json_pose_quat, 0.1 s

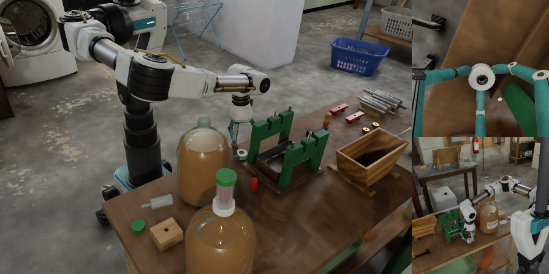R 461 144 15, 12 0 -99, 98 -17 12, 38, tips 0 -23 198, 23 14 199, -23 13 199. Camera 1047 -574 750, -59 55 -59, 67 75 2
{"arm": {"position": [0.461, 0.144, 0.015], "rotation": [0.038, 0.762, 0.644, 0.047], "gripper": 0.038, "thumb": [0.000, -0.023, 0.198], "index": [0.023, 0.014, 0.199], "middle": [-0.023, 0.013, 0.199]}}

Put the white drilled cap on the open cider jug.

{"arm": {"position": [0.460, 0.144, 0.025], "rotation": [0.041, 0.755, 0.653, 0.044], "gripper": 0.023, "thumb": [0.000, 0.002, 0.190], "index": [-0.011, -0.006, 0.184], "middle": [0.012, -0.007, 0.184]}}
